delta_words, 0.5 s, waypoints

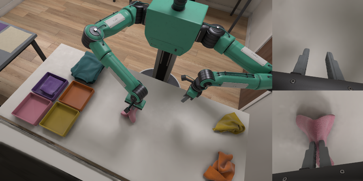R 15 932 417, -14 99 6, -90 -15 41, 7. L 329 866 455, -25 97 -5, 52 17 84, 35. Base. Camera 1049, 3 86 50, 100 -4 0

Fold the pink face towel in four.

R right 35 down 29 near 15 tipaway 3 tipleft 6 close 2 L left 1 tipaway 0 B500500500
